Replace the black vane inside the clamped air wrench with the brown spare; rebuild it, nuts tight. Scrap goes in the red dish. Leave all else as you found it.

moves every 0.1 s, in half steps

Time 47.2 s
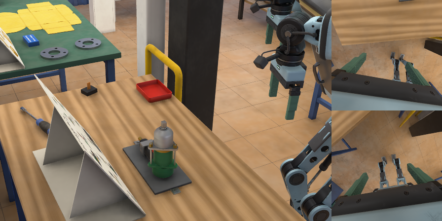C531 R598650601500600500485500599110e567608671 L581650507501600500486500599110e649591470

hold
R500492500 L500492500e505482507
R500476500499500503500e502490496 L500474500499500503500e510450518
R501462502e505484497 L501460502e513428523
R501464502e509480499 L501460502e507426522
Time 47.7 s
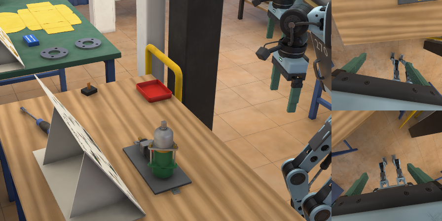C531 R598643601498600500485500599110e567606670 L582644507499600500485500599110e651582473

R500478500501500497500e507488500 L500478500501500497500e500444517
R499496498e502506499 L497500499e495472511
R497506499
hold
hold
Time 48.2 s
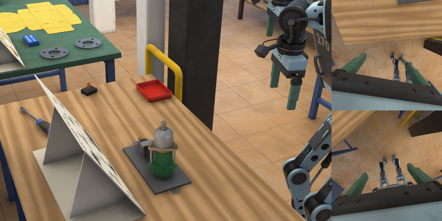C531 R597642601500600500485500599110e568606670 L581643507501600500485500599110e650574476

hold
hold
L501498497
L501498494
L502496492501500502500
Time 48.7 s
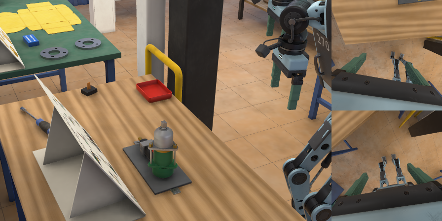C531 R598642601500600500485500599110e568605670 L581642506500600500485500599110e651574476

L503492491502502503500
L504490488503502505500e522504493
L504490485505502507500e526504492
L505488482503504508500e529508490
L507486478504504509500e533512487
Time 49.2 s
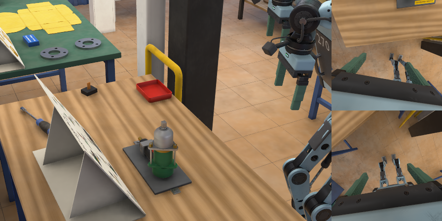C531 R598642601500600500485500599110e568605670 L583640502494600503488496599110e656576473

L509486477507504510500e536518485
L509486477507506510500e538520484
L509488477507506510500e536522485
L507486478506508513500e539528483
L508488480507510514500e540536480
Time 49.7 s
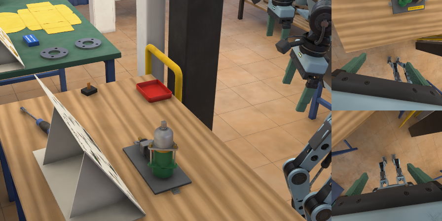C531 R598642601500600500485500599110e568605670 L584636497485598510494489599110e666582469

L509488482509512516500e538540481
L507490485510514518500e536544482
R500500500 L503492491510514518500e530548484
L501492494510516518500e526552485
L499494498509520520500e520560484
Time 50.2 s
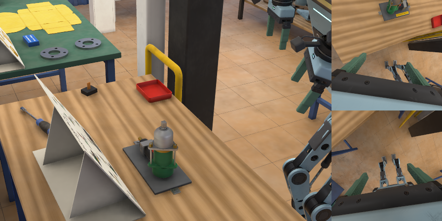C531 R598642601500600500485500599110e568606670 L586633493472593522510480597110e675595464

L495494503510522522500e514560485
L491494511509524523500
L486494519507528524500e497564488
L482490527507530524500e486560490
L479488534505532525500e477560491
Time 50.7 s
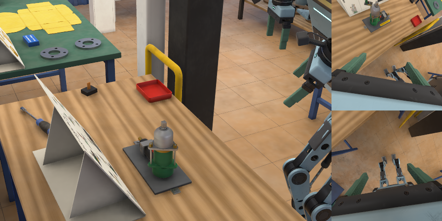C531 R598642601500600500485500599110e568605670 L582631498459582540542478588110e676612460

L477486540505532528500e469560494
L476480546505530525500e463552496
L477480547510522518500e458540499
L478482549515512507500e457530500
L479494548517502493500e453520503
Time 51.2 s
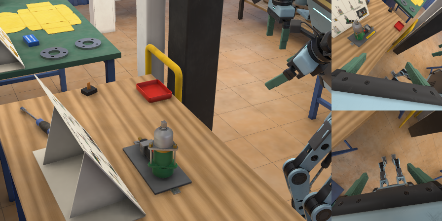C531 R598642601500600500485500599110e568605670 L576627511456571556561478576110e666625460

L482514548517496479500e447522504
L481524550516492470500e438518508
L480530552511490466500e435512511
L482526556505492465500e431502513
L485524556501492466500e432494515
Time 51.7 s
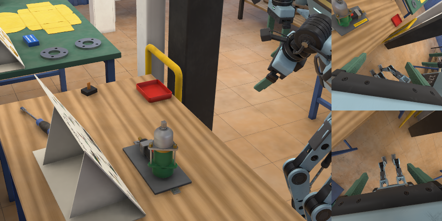C531 R598642601500600500485500599110e568605670 L572633525474576560545455577110e649629462

L487520552496490469500e436486517
L491518550491490470500e438480518
L493516546488490472500e441474521
L492514542485490474500e443470522
L493510536481488476500e448464523
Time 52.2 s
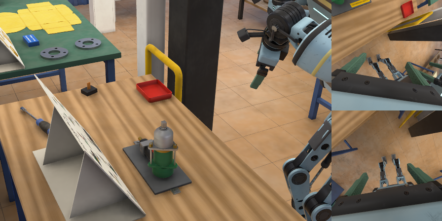C531 R598642601500600500485500599110e568605670 L569638537490587549525455586110e632623468

L497514531479486480500e454464524
L498508526477486484500e459456525
L496508519477486484500e460456527
L496504515477484487500e465456526
L497504509476484490500e471460525
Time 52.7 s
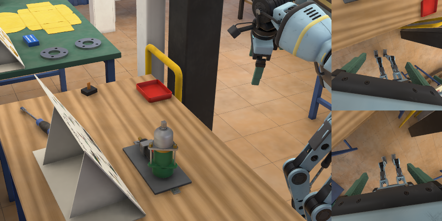C531 R598642601500600500485500599110e568605670 L568640543498596527506473596110e621612475

L499502506478486493500e477462523
L497500502479486495500
L497502499481486496500e485464520
L498500497482486498500
L498496497484488499500e490470517
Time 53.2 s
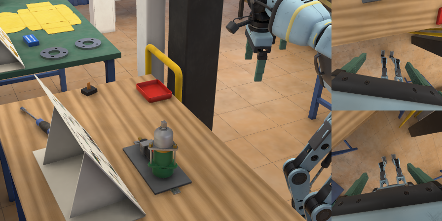C531 R598642601500600500485500599110e568605670 L568640543499599510493490599110e617602480

L498498497486490497500
L499496496489492498500e493480512
L501498497491494501500
L499500498494496502500
L499500498497498499500
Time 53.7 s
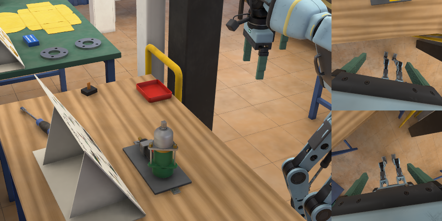C531 R598642601500600500485500599110e568605670 L568640542500600500486500599110e615598483

hold
hold
hold
B503500502
B509501506
B518503511
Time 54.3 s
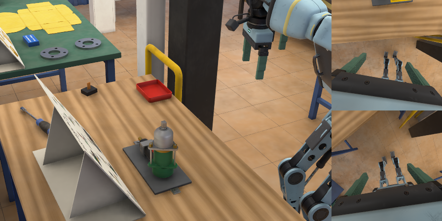C531 R596642599499600500484500599110e566605669 L566639541500600500485500599110e614598482

B528505516
B538506522
B545507527
B551508531
B557510534
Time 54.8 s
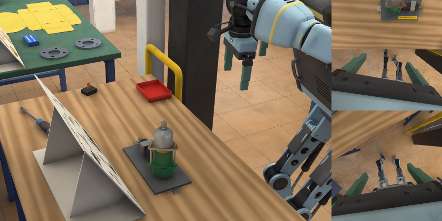C531 R574642584500600500474500597110e541605653 L551639523500600500475500597110e605598471

B562511537
B565512539
B567512540
B568512541
B567512541
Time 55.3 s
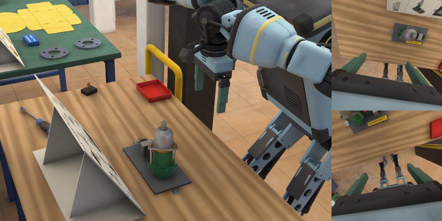C531 R544642557500600500460500592110e502605620 L530639492500600500461500592110e593598450

B565511540
B562511538
B558510535
B552509531
B546507528
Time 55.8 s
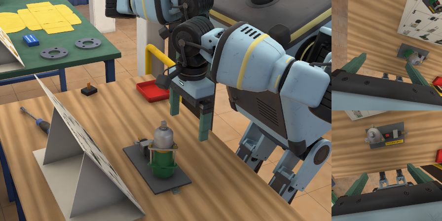C531 R522642529500600500448500585110e470605585 L516640463500600500449500586110e584598429

B539506524
B531505519
B522503513
B512502507
hold
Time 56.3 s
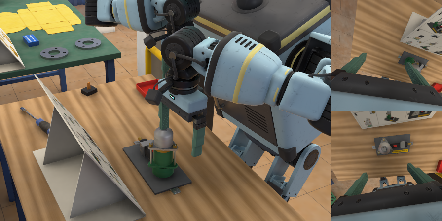C531 R514642517500600500443500582110e457605567 L512640451500600500444500583110e581598419

hold
hold
hold
hold
hold
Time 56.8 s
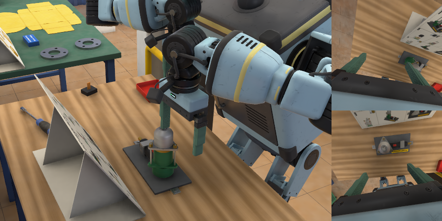C531 R514642518500600500444500583110e458605568 L512640452500600500444500583110e581598419

hold
R490496514500496500500e493486522
R474496530500490500495e483478550
R455502555500484500500e476480582
R443510576500476500494e471490610
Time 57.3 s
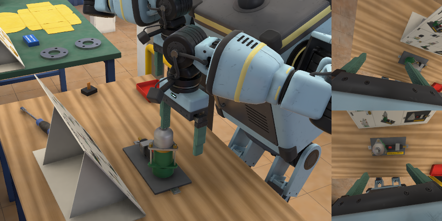C531 R509642524500600500438500578105e455602578 L512639452500600500444500583110e581598419

R429522592500468500500
R421528600500462500493
R413532600501458502500
R410534595503454501492
R404538587503452501500
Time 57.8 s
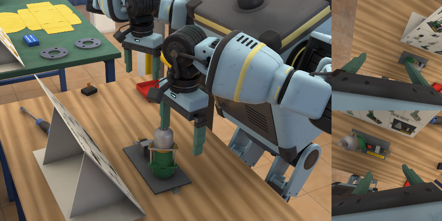C531 R485650552500600499412501547084e451613616 L512639452500600500444500583110e581598419

R399540579501450502492
R393542571501448502500e542528614
R389544564501448502492
R384546553501448502500
R378548542501448502497
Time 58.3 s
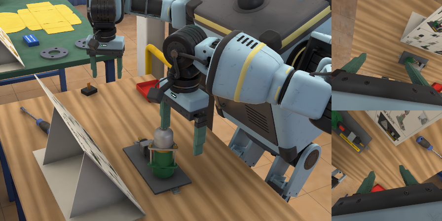C531 R456662569501600499400501500065e461621644 L512639452500600500444500583110e581598419

R375550530501448502500
R374552521501448502500
R373554512501450502500
R372556505501454502500e480512463
R375558498501456502500
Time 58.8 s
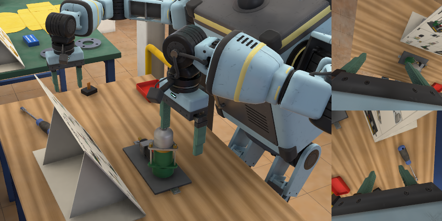C531 R422676574501600500410501456065e461626643 L512639452500600500444500583110e581598419

R378560491499460503500
R394566490499466503500
R411564490499472503500
R444556492501482502500
R475546495501490502500
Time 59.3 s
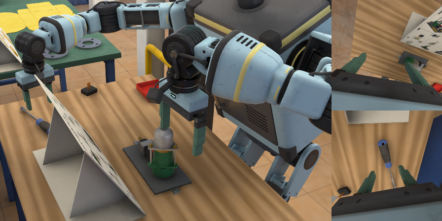C531 R400692572501600500425501434065e454632627 L512640452500600500444500583110e581598419

R491526497
R497508499
hold
hold
hold
R498518501500498500494
